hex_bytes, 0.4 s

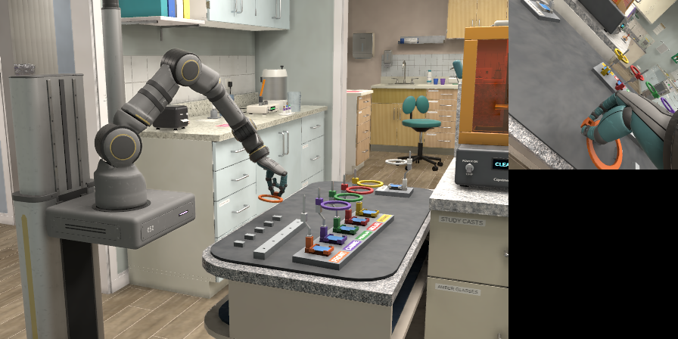R 62 406 1686, -3 100 9, 90 7 -43, 1, tips 13 30 104, 13 51 105, 5 37 56. Base. Camera 481, 0 19 98, 100 1 0

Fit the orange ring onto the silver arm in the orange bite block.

51A82440F9B45BA643FFF8008008008008008008018077EE800800800
